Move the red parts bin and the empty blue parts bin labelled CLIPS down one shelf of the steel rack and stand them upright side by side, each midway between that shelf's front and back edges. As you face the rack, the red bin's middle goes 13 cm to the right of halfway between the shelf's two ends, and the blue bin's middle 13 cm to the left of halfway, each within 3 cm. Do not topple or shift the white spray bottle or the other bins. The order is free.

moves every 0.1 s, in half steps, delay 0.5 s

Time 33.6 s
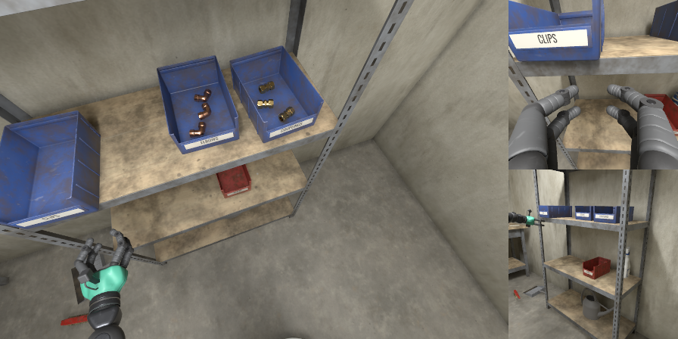C564 R398657274460524588591503541041t519471646i518529646m482528647r482472646e444642206

R500478500e501478502
R500486500e500486500
R500492500
hold
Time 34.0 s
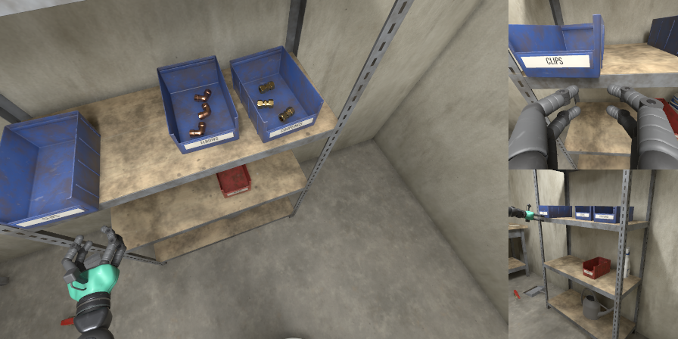C564 R398647274460524588591503541041t519471646i518529646m482528647r482472646e444632206

hold
hold
R500496500
R500484500e501484502
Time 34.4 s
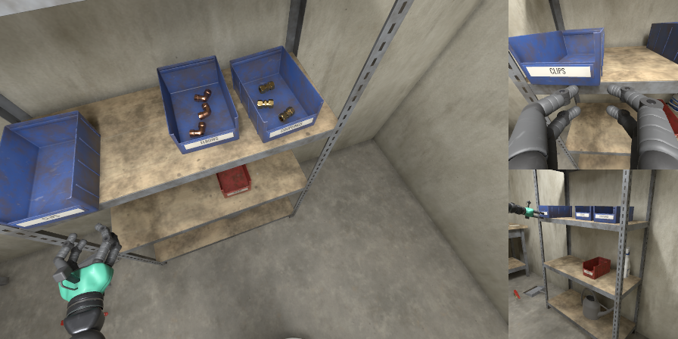C564 R398642274460526588591504541041t519471646i518529646m482528647r482472646e444627206

R500468500e501468502
R500454500e502460499
R500444500e502456499
R500444500e502456499
R500448500e502456499
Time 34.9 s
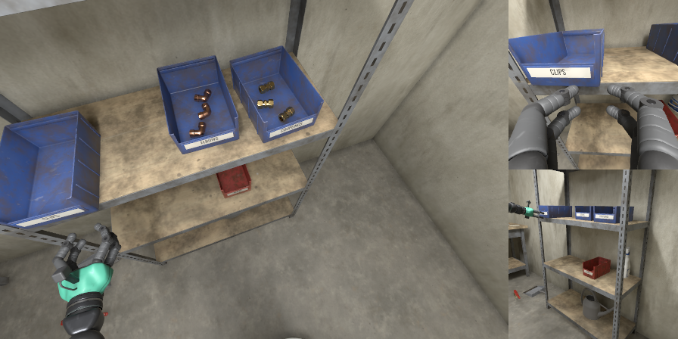C564 R398642274460525588591504541041t519471646i518529646m482528647r482472646e444626206

R500452500e502458499
R500452500e502458499
R500456500e501458502
R500470500e501462502
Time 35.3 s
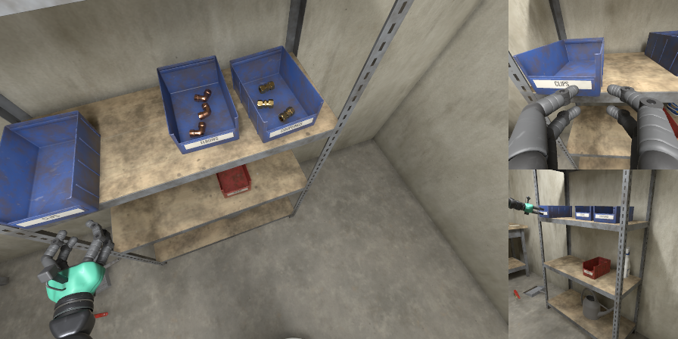C564 R398633274460524588591503541041t519471646i518529646m482528647r482472646e444618206

hold
hold
R499502504
R495502521498500501500
